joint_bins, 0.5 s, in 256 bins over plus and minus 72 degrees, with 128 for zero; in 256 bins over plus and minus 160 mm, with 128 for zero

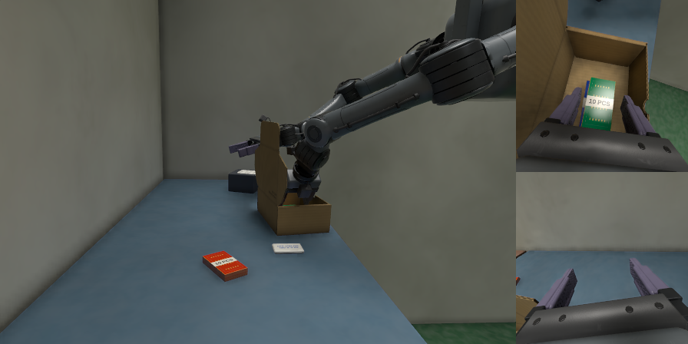R joints 61 48 -98 78 20 -11 -100, 723 -261 182, 92 31 -25, 32 -95 0, 94. L joints 68 21 -98 71 -35 8 -124, 552 -30 62, 10 -62 -77, -99 -16 0, 70. Torso joints 487. Base. Camera 723 914 325, -6 -98 -18, -100 6 3

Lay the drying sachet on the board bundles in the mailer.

128 128 128 128 128 128 128 255 129 154 137 170 127 96 159 198 128 128 128 128
